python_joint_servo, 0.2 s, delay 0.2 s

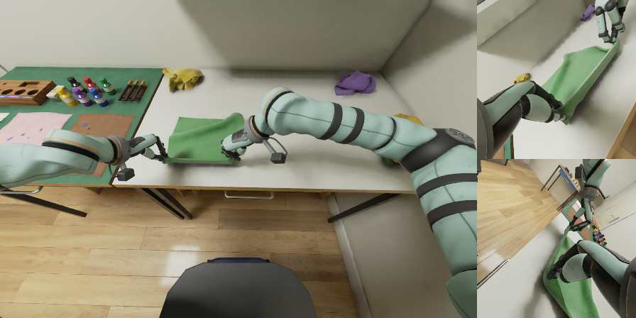R joints 82 46 -60 112 100 -71 13, 467 13 834, 5 0 -100, 7 100 1, 0, tips 7 43 101, 16 26 97, 3 48 107. L joints 62 94 -57 136 63 -48 75, 475 224 827, 5 -17 -98, -94 32 -11, 0, tips 12 -34 106, 19 -43 106, 3 -42 106. Torso joints 132. Base. Head 0 41. Camera 220 1 1222, 53 0 -85, 0 -100 0
right.servo_j([1.435, 0.809, -1.042, 1.959, 1.751, -1.233, 0.228])
right.gripper.move(0.000)
right.move_thumb(0.007, 0.043, 0.101)
right.move_index(0.016, 0.026, 0.097)
right.move_middle(0.003, 0.048, 0.107)
left.servo_j([1.082, 1.643, -1.001, 2.375, 1.107, -0.829, 1.313])
left.gripper.move(0.000)
left.move_thumb(0.012, -0.034, 0.106)
left.move_index(0.019, -0.043, 0.106)
left.move_middle(0.003, -0.042, 0.106)
torso.move(0.132)
base.move(0.000, 0.000, 0.000)
head.move(0.001, 0.722)

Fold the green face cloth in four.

right.servo_j([1.376, 0.817, -1.082, 2.093, 1.548, -1.211, 0.386])
right.move_thumb(0.019, 0.075, 0.078)
right.move_index(0.015, 0.016, 0.090)
right.move_middle(0.004, 0.027, 0.096)
left.servo_j([0.997, 1.658, -1.001, 2.469, 0.921, -0.864, 1.384])
left.move_thumb(0.015, -0.059, 0.095)
left.move_index(0.016, -0.026, 0.099)
left.move_middle(0.004, -0.035, 0.102)
head.move(0.000, 0.722)
